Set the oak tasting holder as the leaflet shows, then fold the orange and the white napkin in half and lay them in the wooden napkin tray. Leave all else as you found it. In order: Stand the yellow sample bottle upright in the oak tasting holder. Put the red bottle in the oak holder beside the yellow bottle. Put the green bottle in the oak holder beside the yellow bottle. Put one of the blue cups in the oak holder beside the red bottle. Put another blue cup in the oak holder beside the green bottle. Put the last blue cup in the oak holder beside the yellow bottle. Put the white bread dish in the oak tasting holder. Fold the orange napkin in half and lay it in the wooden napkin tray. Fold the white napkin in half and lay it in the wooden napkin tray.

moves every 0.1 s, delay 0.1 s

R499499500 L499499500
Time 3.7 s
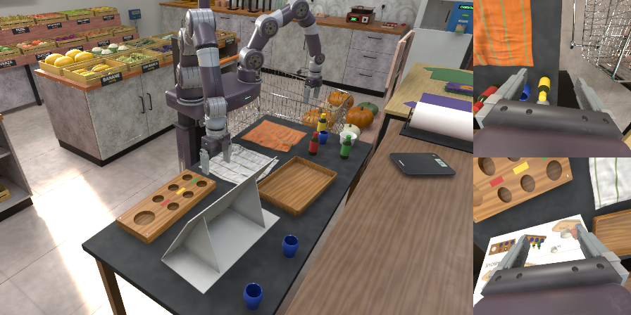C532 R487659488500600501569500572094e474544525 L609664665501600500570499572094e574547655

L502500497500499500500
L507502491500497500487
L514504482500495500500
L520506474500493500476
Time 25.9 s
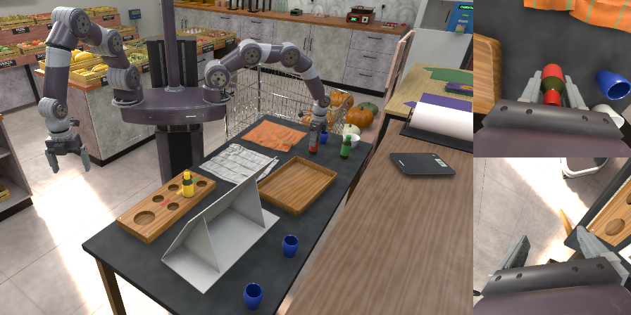C532 R362659480500600501599500512094e374544516 L603690591500600500555500584042e557582585

L480471475
L473476465
L470483459
L468487456
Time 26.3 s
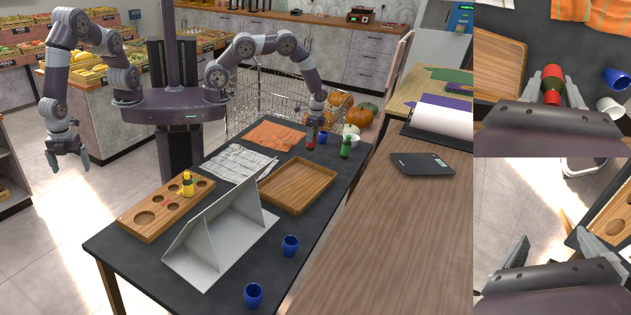C532 R362659480500600501599500512094e374544516 L595680579501600500555499584042e552569579

L467488456
L467487457
L468487457
L467487456
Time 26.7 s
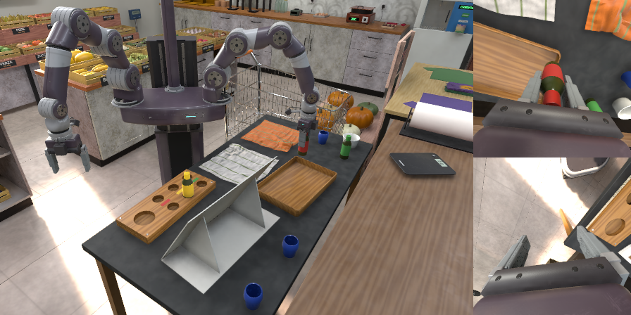C532 R362659480500600501599500512094e374544516 L581675560501600500555499584042e545560567

L467487456
L466488458
L466488459
L464489460500500501500
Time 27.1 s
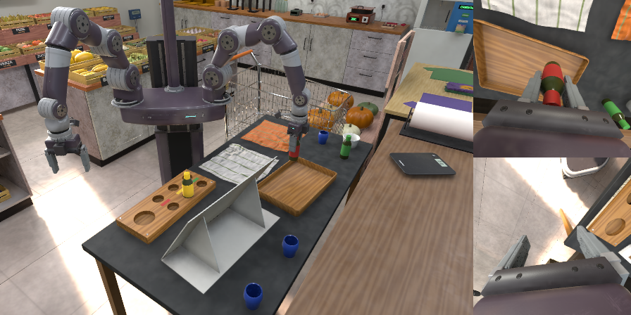C532 R362660480500600501599500512094e374544516 L567670541501600500555499584042e536553556

L462489461
L461490462
L459491463
L457492466
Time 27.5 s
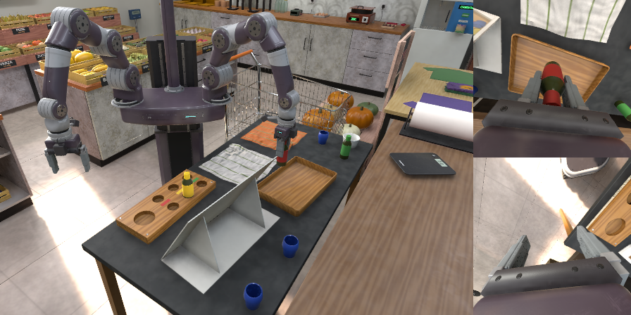C532 R362660480500600501599500512094e374544516 L551666524500600501555499584042e525549546

L456492467
L455492469
L454493471
L453495473
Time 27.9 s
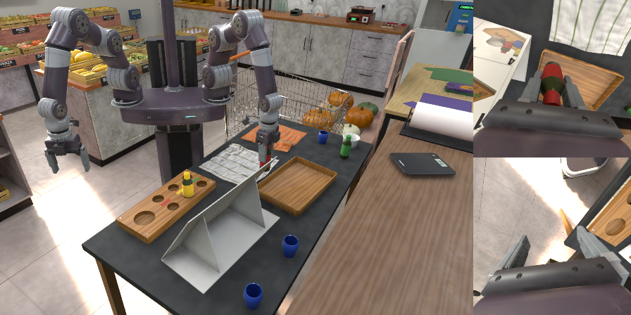C532 R362660480500600501599500512094e374544516 L532663510500600500555499584042e513546539

L452495474
L450496476500500500500
L449497479
L448498481
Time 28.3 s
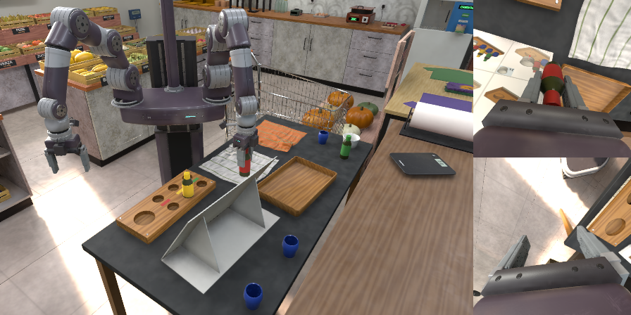C532 R362660480500600501599500512094e374544516 L511662499501600501555499584042e501545533

L448499482
L448499483
L447499484
L447499484
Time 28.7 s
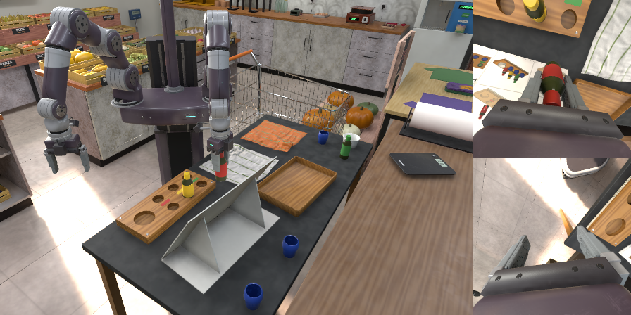C532 R362660480500600501599500512094e374544516 L488662491501600500555499584042e488545529

L447499484
L448499484
L448500484
L451505485
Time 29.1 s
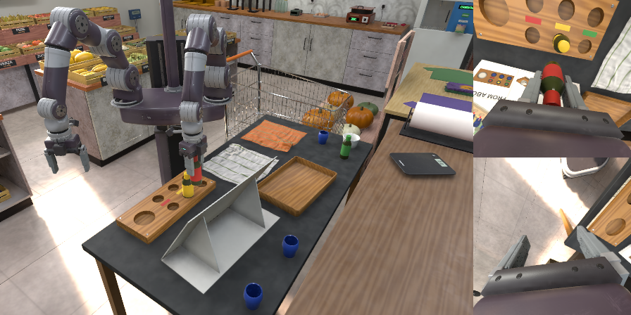C532 R361660480500600501599500512094e374544516 L465662484501600500555499584042e475548525

L455511486
L466520490
L477527494
L488530497
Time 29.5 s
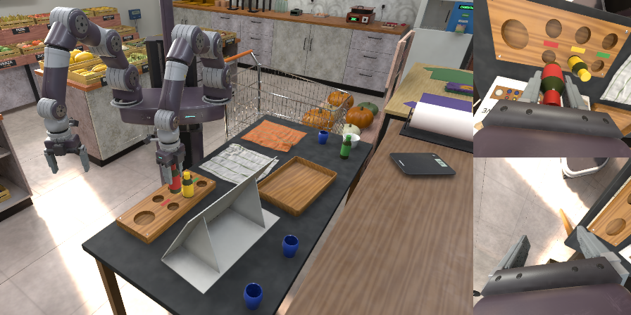C532 R361660479500600501599500513094e374544516 L448668479500600501555499584042e464556520

L496529499
L500526500
L501520501
L501511502
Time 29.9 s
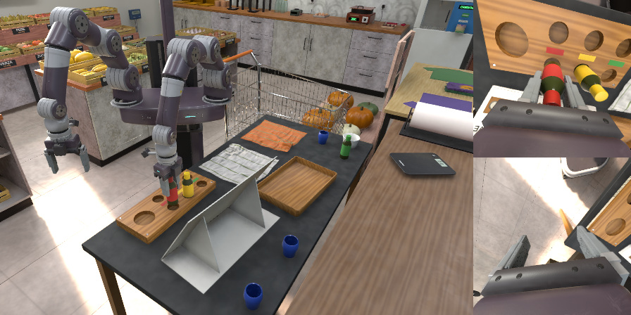C532 R361660480500600501599500513094e374544516 L446681478500600500555500584042e461565515

hold
hold
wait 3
L502498501
hold
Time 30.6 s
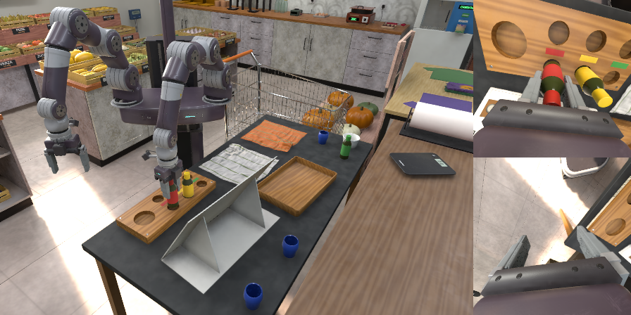C532 R361660480500600501599500512094e374544516 L446683478500600500555500584042e460567514

hold
hold
L501500500
L501502500
L501505500
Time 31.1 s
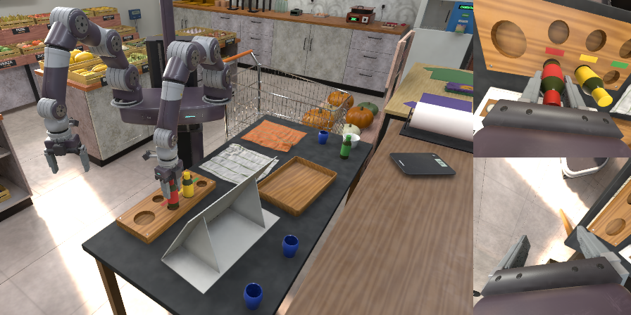C532 R361660480500600501599500512094e374544516 L446683478500600500555500584042e461567514

L501508501
L501509501
L500509501
L501510501
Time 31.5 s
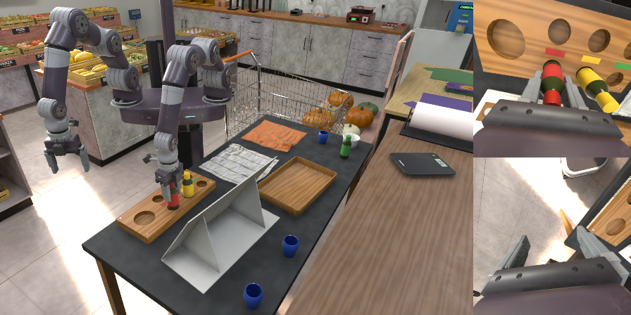C532 R361660480500600501599500512094e374544516 L446686478500600500555500584042e460570513

L501508501
L501504501
hold
hold
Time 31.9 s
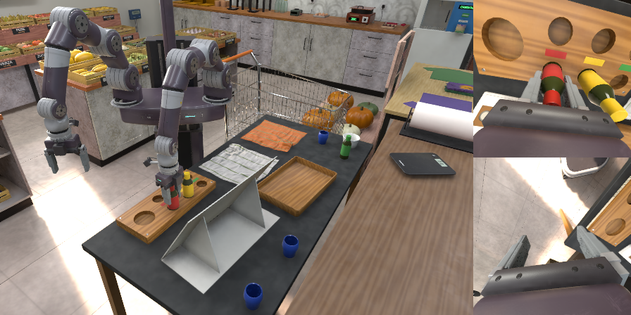C532 R361660480500600501599500512094e374544516 L446689478500600500555500584042e460573512

hold
hold
L501502501500500500514
L501501501
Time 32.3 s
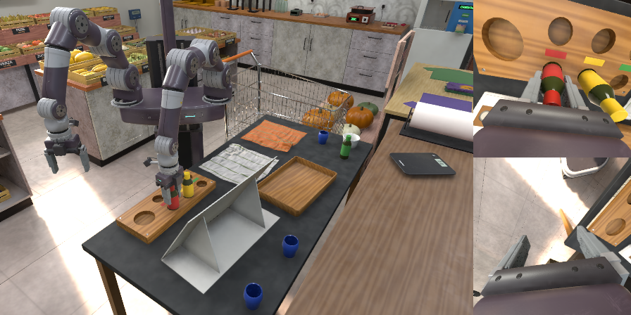C532 R361660480500600501599500512094e374544516 L446689478500600500555500584042e460573512

hold
L500497501
L500495502
L501488502
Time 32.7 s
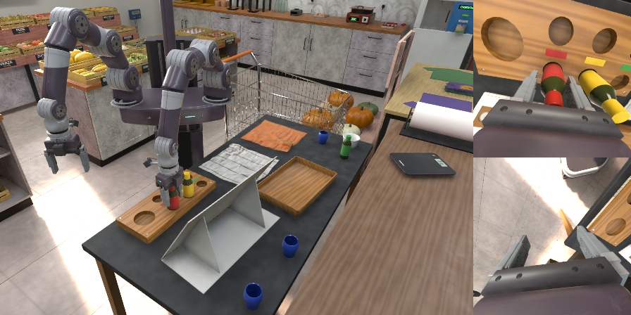C532 R361660479500600501599500512094e374544516 L446689478500600500555500584056e460573512

L501478501
L501463501
L502453501
L511452505500501500500
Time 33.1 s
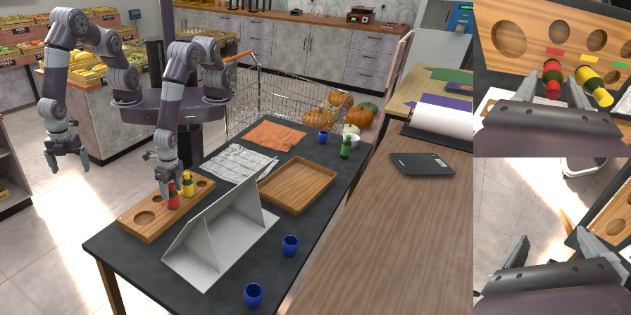C532 R361660479500600501599500512094e374544516 L446680478500600500555500584056e461566515

L523458510
L538474516501502499500
L549490520501502499500
L553498522501503500500
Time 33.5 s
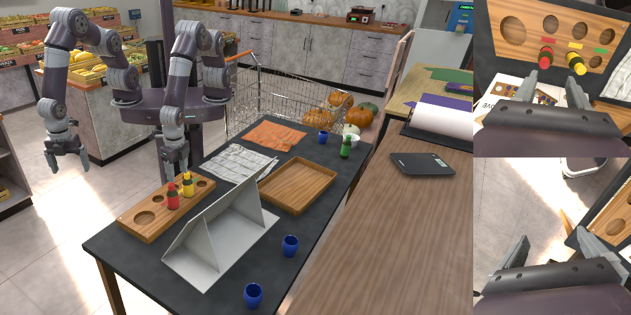C532 R361660480500600501599500512094e374544516 L455663481500600499556501583056e468552523

L553499522
L553499522500502499500
L554499522500503499500
L554499522500503499500
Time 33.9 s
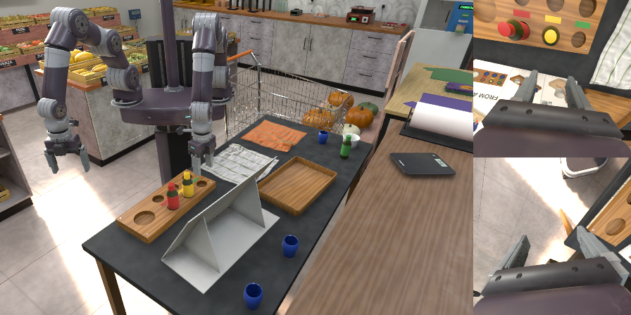C532 R361660479500600501599500512094e374544516 L478663490499600500559501581056e481547527

L553499522501503499500
L553499523501503499500
L554500522500503499500
L554499522500502499500
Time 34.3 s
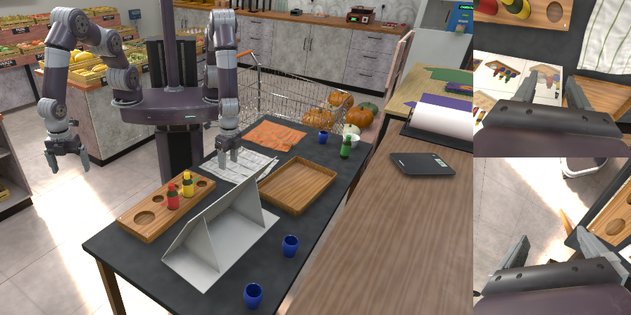C532 R362660480500600501599500512094e374544516 L501663499499600500563500578056e494545532

L553499522501502499512
L553499522500503499500
L553499522500503499500
L554499522500503499500
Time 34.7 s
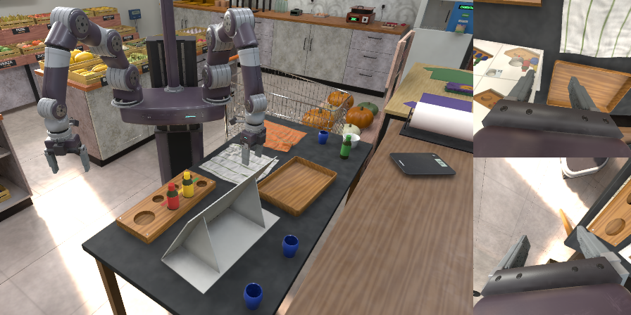C532 R362660480500600501599500512094e374544516 L524662507499600500566501575068e507544537

L554499522
L553499522501502499500
L553500521501503499500
L553500521500503499500
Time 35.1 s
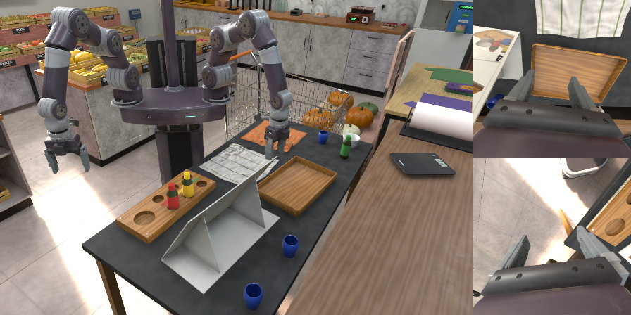C532 R362660480500600501599500512094e374544516 L546662516499600500568501573068e520547542

L553499522500503499500
L553499522
L553499522500502498500
L551499521500503498500
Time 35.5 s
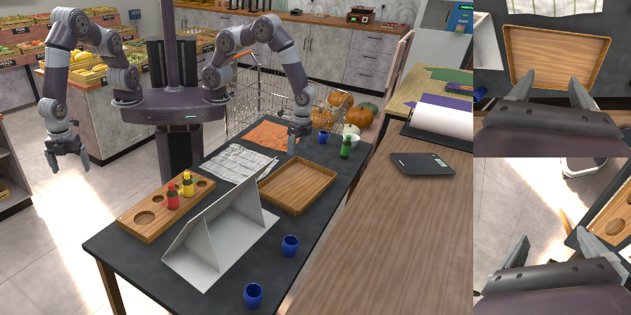C532 R362660480500600501599500512094e374544516 L569662525499600500571501570068e532551548

L548499520500503499500
L538500516
L526500511501501499500
L512499507
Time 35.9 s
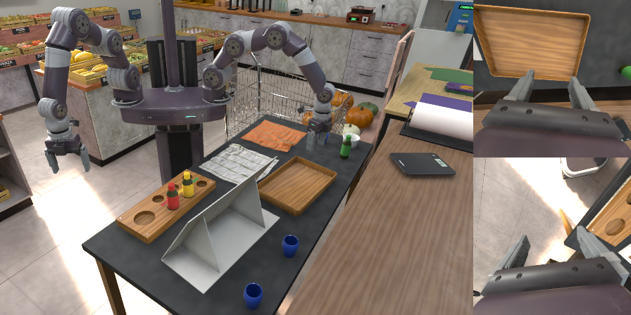C532 R362659480500600501599500512094e374544516 L589662532499600499574501568068e542558552

L503499503
hold
hold
hold
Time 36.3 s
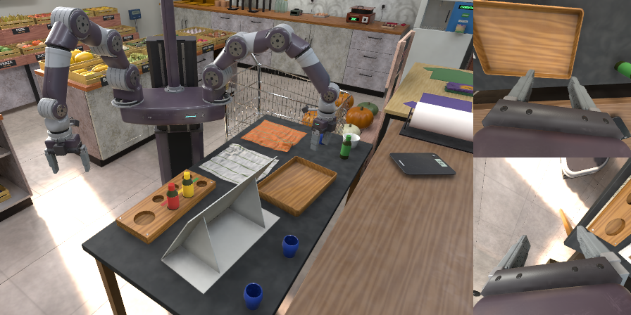C532 R362660480500600501599500512094e374544516 L592662534500600500574500567068e544559553

hold
L498499501
hold
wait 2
B500504503
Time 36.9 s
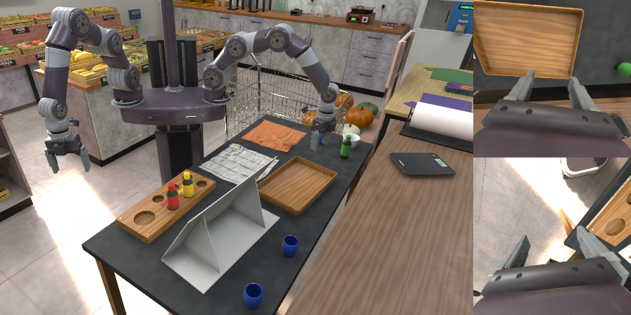C532 R362660480500600501599500512094e374544516 L592662534500600500574500567068e543559553

B501514512
B502528524
B502541535
B502551544
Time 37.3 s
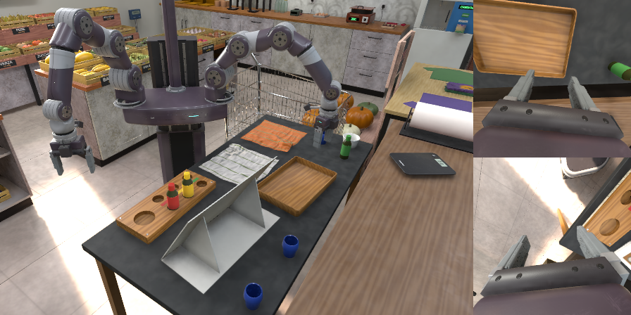C532 R370660477501600501599499516094e383544514 L598661539501600500572499570068e550559557

B502556548
B502556548
B501550543
B501540535
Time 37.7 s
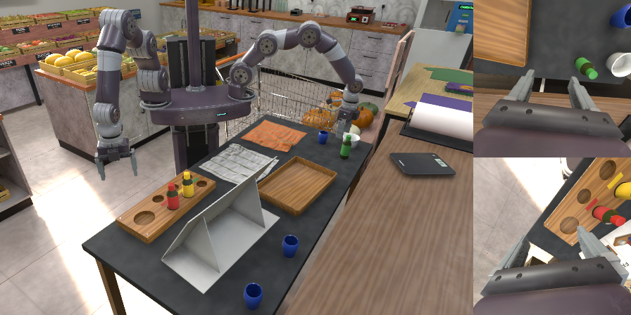C532 R411659472499600501596500529094e416544510 L628662565500600500561500579068e576559576

B501528524
B501513512
hold
hold
